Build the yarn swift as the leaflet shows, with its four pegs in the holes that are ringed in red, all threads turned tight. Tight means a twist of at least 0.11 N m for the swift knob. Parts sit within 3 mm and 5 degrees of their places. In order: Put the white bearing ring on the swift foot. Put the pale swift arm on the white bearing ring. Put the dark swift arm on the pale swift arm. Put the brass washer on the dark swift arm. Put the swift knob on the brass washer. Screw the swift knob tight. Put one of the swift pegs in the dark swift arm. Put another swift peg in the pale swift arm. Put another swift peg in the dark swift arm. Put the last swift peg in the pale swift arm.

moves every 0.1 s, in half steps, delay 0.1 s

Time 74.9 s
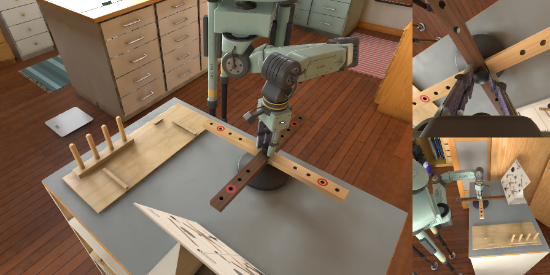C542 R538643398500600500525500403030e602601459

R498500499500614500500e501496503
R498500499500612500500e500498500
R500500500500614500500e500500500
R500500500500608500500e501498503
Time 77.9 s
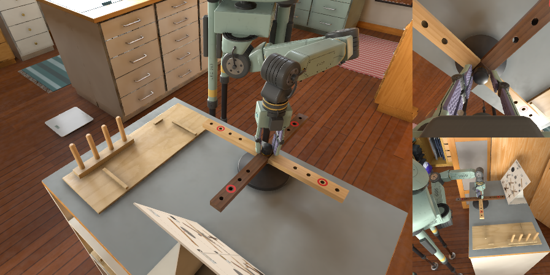C542 R538644398500600500400500496038e601595461

R502500501500430500488e503504499
R500500500500458500500
R500500500500486500500
hold
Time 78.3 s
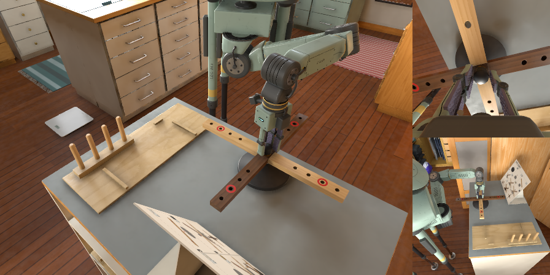C542 R538643398500600501418500442032e601593462

hold
hold
R500500500500500500496
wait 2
R498500499499520502500
R498500499500538500500
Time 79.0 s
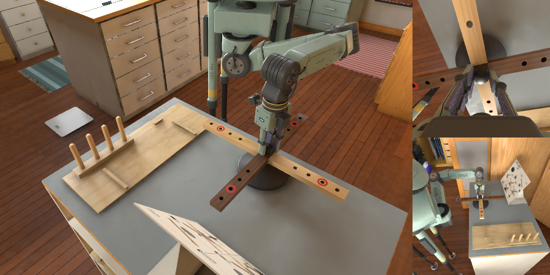C542 R538643398500600501419501441030e601593462

R498500499500548500505
R500500500500544500500
R500500500500528500500
hold
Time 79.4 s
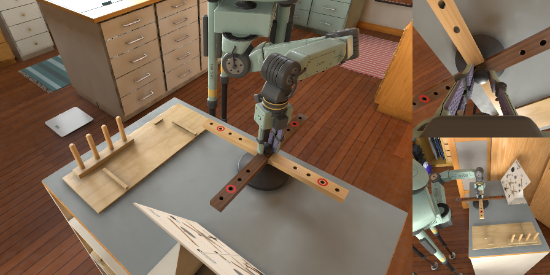C542 R538643398500600500405500468030e602597461

R500500500500504500500
hold
hold
R500500500501520498500
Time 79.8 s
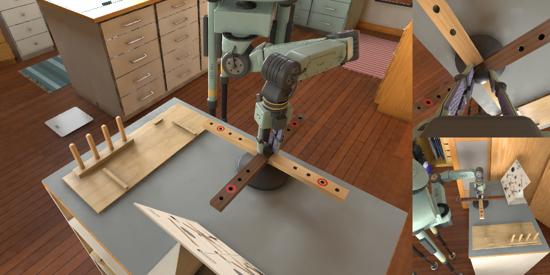C542 R538643398499600500404500473030e602597461

R500500500501538498500
R501500498500546500500
R499500497500544500500
R498500499498528499500
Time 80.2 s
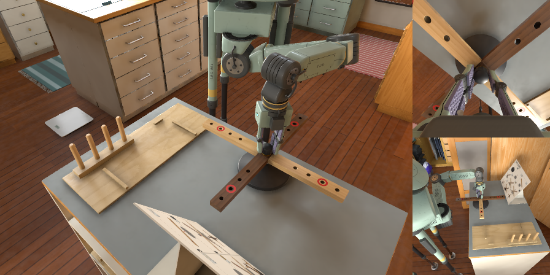C542 R538643398500600501400500495030e602600459

R499500497
hold
hold
R499500497500520500500
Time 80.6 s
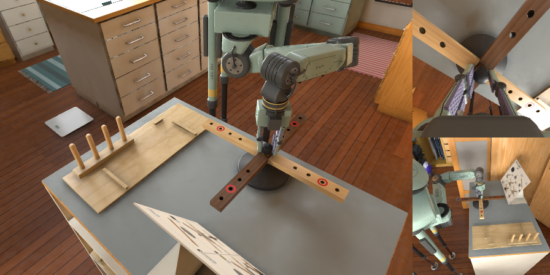C542 R538643398500600500400500507029e602601459

R499500497500540500500
R498500499499546502500
R499500502499544502500
R500500500500528500500
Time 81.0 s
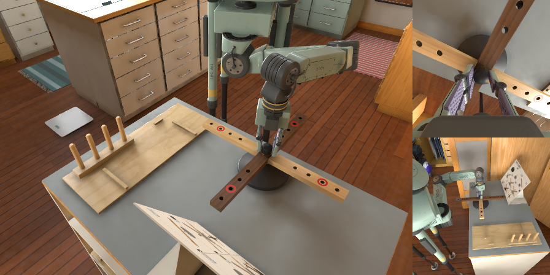C542 R538643398500600500404500529030e602604458

R500500500501510498500
hold
hold
R500500500498506499490
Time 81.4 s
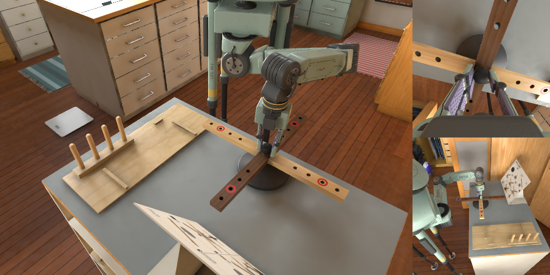C542 R538643398500600500409500541030e603605457

R500500500498512499500
R500500500500518500500
R498500499501520498500
R498500499501522498500
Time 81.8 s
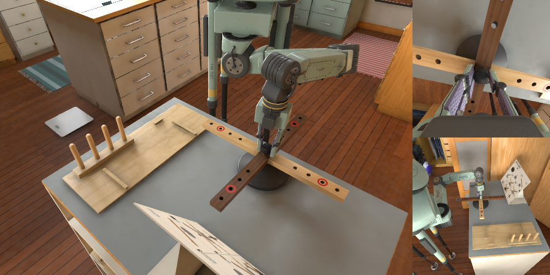C542 R538643398500600500411500545030e603606457

R500500500500498500500
hold
hold
hold
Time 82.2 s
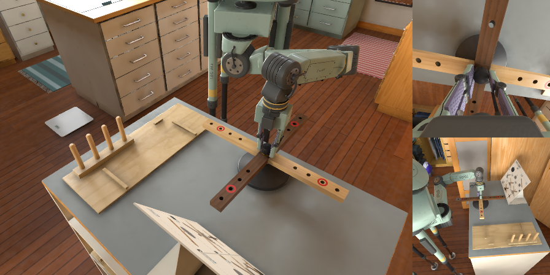C542 R538643398500600500413499550029e603607457

hold
R500500500500504500500e501492506
R500500500498512499500e500484507
R500500500498516499500e501482510
R500500500498514499500
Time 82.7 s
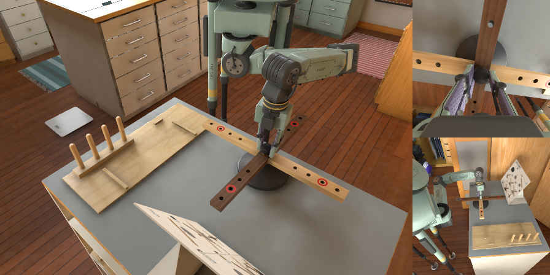C542 R538643398499600500415499553029e603605458

Re498490503
hold
hold
R500500500501502498512
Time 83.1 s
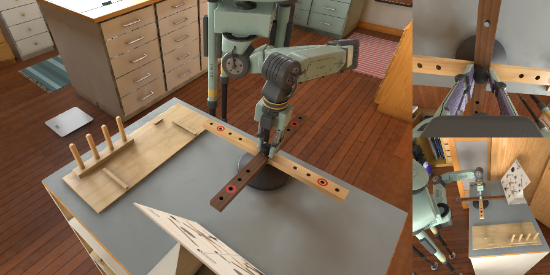C542 R538643398499600500418500557029e603603459

hold
hold
hold
hold
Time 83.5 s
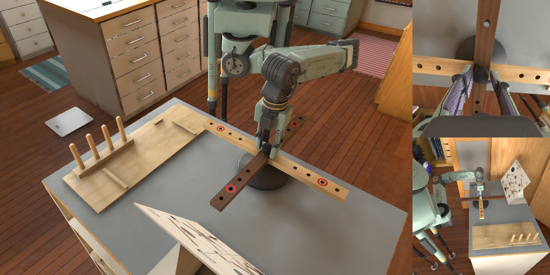C542 R538643398500600500419500558041e602603458

hold
R500496500
R500480500
R497462501
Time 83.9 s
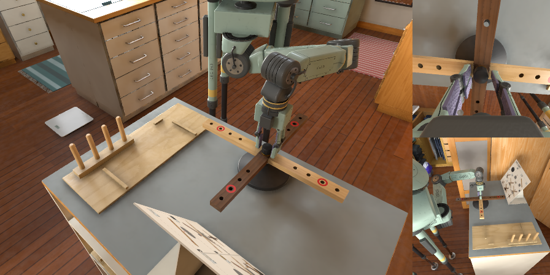C542 R538643398500600500419500558041e602603458

R486446503
R471440508
R440446517
R411456525500500500500e459454467
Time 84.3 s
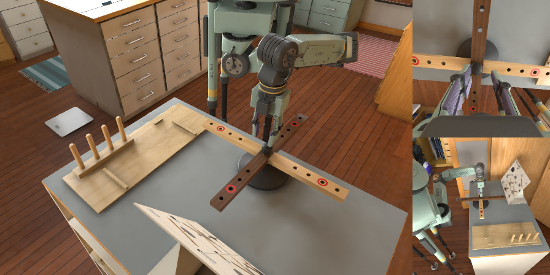C542 R533631400500600500419500558041e599597457

R393468528e449452461
R384478531500500500488e442456457
R381486532e435474445
R386490532e432496434
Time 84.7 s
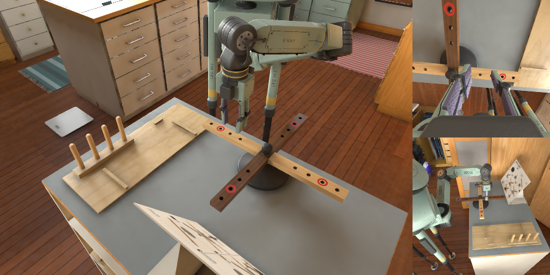C542 R510624406501600500419501558039e588587448

R381494532
R380498534e417494437
R383500533e411502438
R384504531
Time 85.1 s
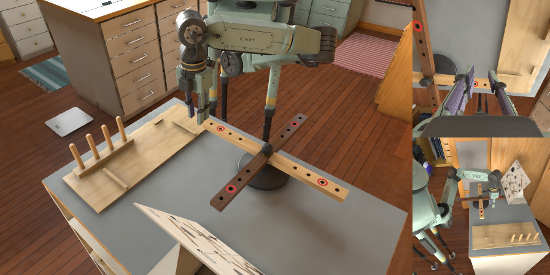C542 R484623413501600500419501558029e571585435

R381504532e397506450
R381502532e393508457
R381506532
R381506532
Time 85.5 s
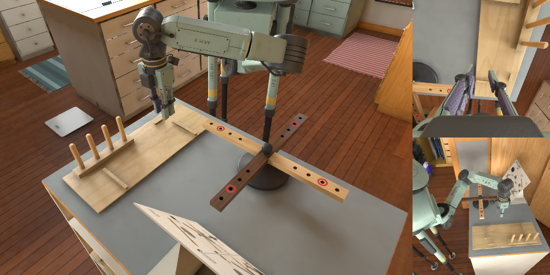C542 R458624420501600500419501558029e548585424

R384508531e386518479
R384510531e383526484
R394518526e398514498
R412518523
